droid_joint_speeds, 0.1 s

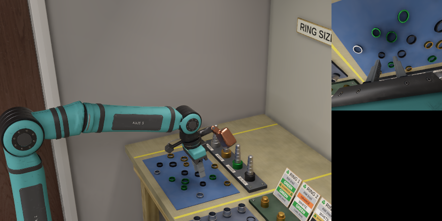R joints -6 -5 110 -1 62 4, 645 60 52, 21 1 -98, -3 100 1, 34. Camera 71 -1310 999, 29 86 -43, 94 -33 -4

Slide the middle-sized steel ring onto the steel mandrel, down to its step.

[0.30, -0.11, 0.17, 0.07, -0.06, -0.33, 0.69]
